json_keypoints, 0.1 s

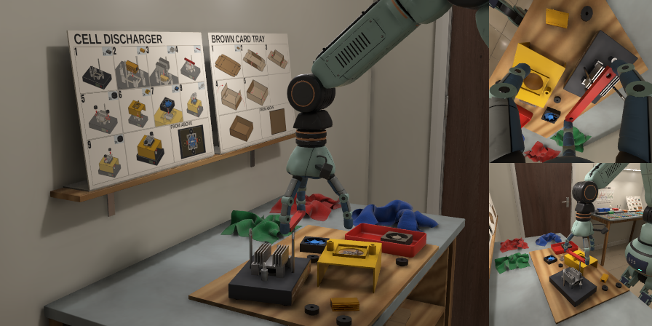R 472 1 151, 0 1 -100, 97 24 0, 136, tips 0 -75 148, 69 34 147, -68 33 147. Base. Camera -24 1043 495, 52 -83 -20, -85 -53 -1
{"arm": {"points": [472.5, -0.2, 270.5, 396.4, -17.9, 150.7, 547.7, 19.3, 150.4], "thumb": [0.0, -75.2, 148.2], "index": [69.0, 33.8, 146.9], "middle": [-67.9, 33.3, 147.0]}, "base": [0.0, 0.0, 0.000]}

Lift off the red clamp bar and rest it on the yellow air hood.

{"arm": {"points": [442.5, -34.1, 264.5, 373.1, -50.4, 145.0, 509.7, -16.7, 144.0], "thumb": [0.0, -75.5, 148.5], "index": [53.4, 30.6, 150.4], "middle": [-53.1, 30.5, 150.3]}}
